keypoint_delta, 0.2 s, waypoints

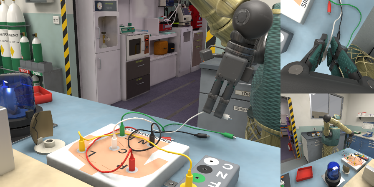R 195 247 693, -27 96 11, 38 0 93, 11. Base. Camera 360, 0 29 96, 100 0 0

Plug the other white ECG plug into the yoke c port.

R510488491483491506470491488
